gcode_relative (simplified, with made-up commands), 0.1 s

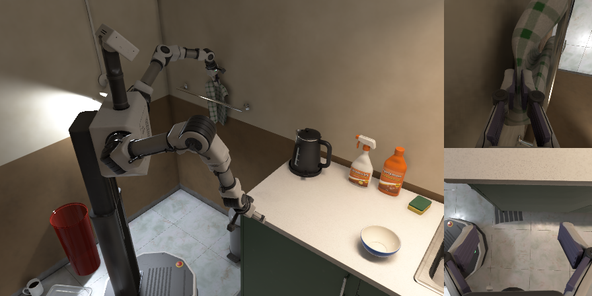R 569 -273 126, 38 43 -82, 75 -66 0, 96. L 481 820 274, 24 24 -94, -67 -66 -33, 7. Camera 414 -1326 1128, 3 85 -53, 100 -6 -3

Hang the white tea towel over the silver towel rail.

T2 G91 G1 X-1.0 Y-0.4 Z-17.8 A-1.1 B1.1 C0.0 S6.6
